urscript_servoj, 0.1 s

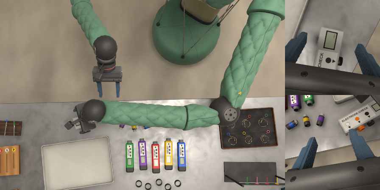R joints 48 30 -40 119 -138 83 24, 789 -53 941, 61 41 -68, 56 -83 1, 60. L joints 76 17 -74 80 -117 70 23, 959 -105 877, 40 -31 -86, -61 -79 0, 90. Torso joints 564. Camera 818 131 1918, -10 -7 -99, -56 83 0
servoj([0.8300, 0.5323, -0.7033, 2.0838, -2.4011, 1.4487, 0.4184]) # right
rq_move(116) # right
servoj([1.3266, 0.3049, -1.2884, 1.4018, -2.0500, 1.2263, 0.3994]) # left
rq_move(46) # left
set_torso([0.564])

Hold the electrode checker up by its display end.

servoj([0.8307, 0.5306, -0.7044, 2.0830, -2.4022, 1.4491, 0.4190]) # right
servoj([1.3269, 0.3061, -1.2879, 1.4033, -2.0493, 1.2270, 0.3994]) # left
